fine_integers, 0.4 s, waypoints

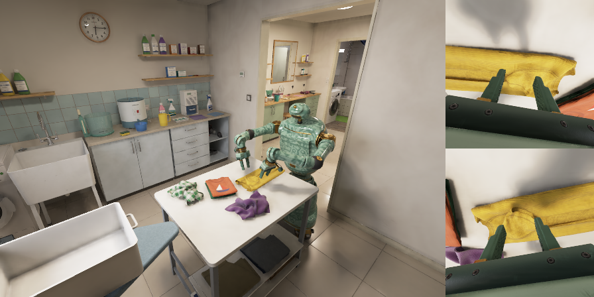R 668 -65 893, -1 34 -94, -99 -15 -4, 50. L 643 98 890, -2 -34 -94, 100 -6 0, 49. Base. Camera 1607 932 1637, -54 -74 -40, -80 60 -2
66754,-6514,89330,-21803,18662,3346,5030,64250,9782,89010,21001,19748,-3639,4905,0,0,0

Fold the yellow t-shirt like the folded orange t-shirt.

66696,-6295,89112,-20454,19863,3833,5030,65997,9913,88735,19798,20482,-3903,4905,-4,-3,-1
